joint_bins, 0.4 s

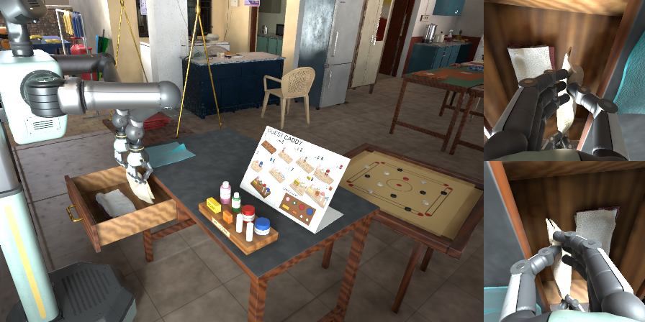R joints 90 20 -120 117 -64 -14 5, 375 -85 818, 0 -1 -100, -100 0 0, 2, tips 0 -15 143, 23 -8 143, 0 4 148, -23 1 144. L joints 90 21 -120 118 -63 -14 4, 375 87 820, 1 -1 -100, 100 0 1, 2, tips 0 16 144, 23 -4 145, 0 -4 148, -23 4 145. Torso joints 761. Base. Camera -61 -1347 1565, 56 70 -45, 79 -61 4

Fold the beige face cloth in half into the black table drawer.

131 127 132 152 119 123 153 0 128 126 129 128 129 128 128 130 129 128 129 129 131 127 132 153 119 123 153 0 128 128 128 128 128 128 128 128 128 128 128 128 128 128 128 128
